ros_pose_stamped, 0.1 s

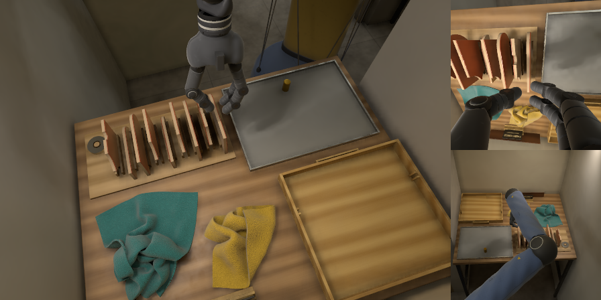R 880 38 175, 22 10 -97, -68 73 -8, 15, tips 0 -19 176, 15 18 178, -15 18 178. Base. Camera 1184 265 711, -36 -25 -90, -52 85 -3
pose: {position: {x: 0.8795, y: 0.0379, z: 0.1750}, orientation: {x: -0.368, y: 0.922, z: 0.006, w: 0.122}}
gripper: {position: 0.0149}
thumb: {thumb_x: 0.0000, thumb_y: -0.0194, thumb_z: 0.1764}
index: {index_x: 0.0152, index_y: 0.0180, index_z: 0.1780}
middle: {middle_x: -0.0152, middle_y: 0.0180, middle_z: 0.1780}
base: {forward: 0.0000, left: 0.0000, turn_left: 0.000}

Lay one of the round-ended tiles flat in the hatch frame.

pose: {position: {x: 0.8699, y: 0.0326, z: 0.1718}, orientation: {x: -0.386, y: 0.911, z: 0.021, w: 0.147}}
gripper: {position: 0.0150}
thumb: {thumb_x: 0.0000, thumb_y: -0.0191, thumb_z: 0.1767}
index: {index_x: 0.0152, index_y: 0.0176, index_z: 0.1783}
middle: {middle_x: -0.0152, middle_y: 0.0176, middle_z: 0.1783}
base: {forward: -0.0001, left: 0.0001, turn_left: 0.000}
